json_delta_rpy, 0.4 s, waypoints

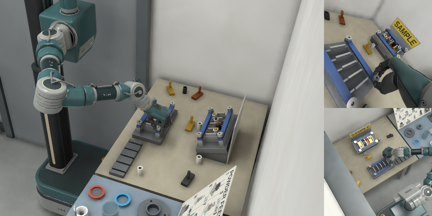R 522 -161 79, 0 1 -100, 91 42 0, 12, tips 13 33 123, 25 60 125, 6 62 125, -10 43 56, -22 41 51. Base. Camera 909 -1338 1170, -24 74 -63, 94 34 5

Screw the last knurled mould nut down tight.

{"arm": {"position": {"x": 1.0, "y": -2.6, "z": 0.5}, "rotation": {"roll": -0.4, "pitch": -0.5, "yaw": -12.6}, "grip": 0.01, "thumb": {"thumb_x": 9.0, "thumb_y": 22.1, "thumb_z": -8.0}, "index": {"index_x": -4.1, "index_y": -12.1, "index_z": -3.8}, "middle": {"middle_x": -0.4, "middle_y": -11.3, "middle_z": -4.5}, "ring": {"ring_x": -0.3, "ring_y": 0.5, "ring_z": -0.2}, "little": {"little_x": 0.4, "little_y": -0.3, "little_z": 0.3}}, "base": {"forward": -0.1, "left": 0.0, "turn_left": 0.0}}
